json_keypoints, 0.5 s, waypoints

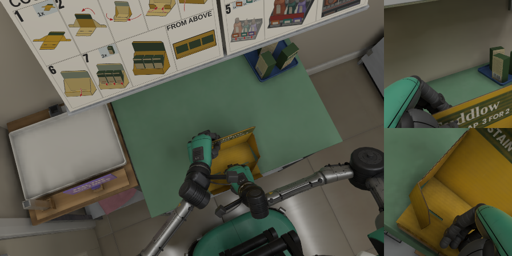R 370 0 17, -9 0 -100, 99 -7 -9, 13, tips 16 35 121, 21 58 122, 4 66 123, -12 68 122, -27 70 109. L 494 8 163, 12 -54 -83, -97 13 -22, 0, tips 16 -42 123, 21 -53 126, 5 -51 124, -11 -49 121, -28 -50 109. Base. Camera 327 168 1134, 24 -11 -97, -42 -91 0
{"right": {"points": [381.2, -0.3, 136.2, 353.7, 1.3, 18.2, 386.0, -1.0, 15.2], "thumb": [16.4, 34.6, 120.8], "index": [20.8, 57.8, 122.2], "middle": [4.0, 66.5, 123.0], "ring": [-12.1, 67.9, 121.6], "little": [-27.5, 70.3, 109.0]}, "left": {"points": [479.4, 73.3, 262.7, 484.0, 9.7, 160.5, 503.4, 7.1, 165.0], "thumb": [15.8, -41.7, 123.4], "index": [21.2, -52.8, 125.6], "middle": [4.6, -51.4, 124.3], "ring": [-11.5, -48.6, 120.9], "little": [-27.8, -50.1, 109.2]}, "base": [0.0, 0.0, 0.000]}

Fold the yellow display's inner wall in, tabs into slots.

{"right": {"points": [406.1, -2.4, 134.1, 371.5, -0.1, 18.8, 391.0, -1.4, 14.7], "thumb": [18.4, 57.5, 113.1], "index": [20.1, 40.6, 117.2], "middle": [4.5, 53.3, 121.1], "ring": [-12.2, 54.8, 121.7], "little": [-27.7, 57.5, 109.1]}, "left": {"points": [481.2, 72.5, 254.0, 484.7, 10.0, 151.1, 504.1, 7.4, 155.3], "thumb": [13.8, -72.8, 106.4], "index": [18.4, -23.9, 108.7], "middle": [4.6, -45.8, 121.5], "ring": [-10.5, -41.0, 116.7]}, "base": [0.1, 0.0, 0.000]}
